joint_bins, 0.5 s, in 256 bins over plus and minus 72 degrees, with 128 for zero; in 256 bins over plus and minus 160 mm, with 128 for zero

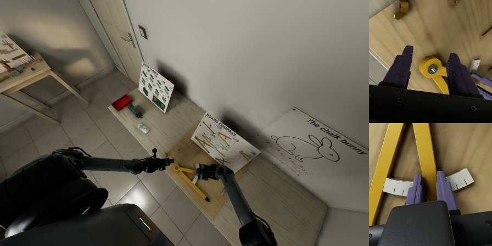R joints 33 8 -78 49 -49 -14 -7, 332 20 34, -19 38 -91, 89 45 0, 21. L joints -18 45 -48 103 7 -34 -76, 262 221 88, 45 -17 -88, 61 -66 44, 51. Torso joints 677. Base. Camera 210 39 1010, 36 28 -89, 61 -79 0

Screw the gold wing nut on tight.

128 128 128 128 128 128 128 4 112 135 155 120 107 165 207 139 128 128 128 128
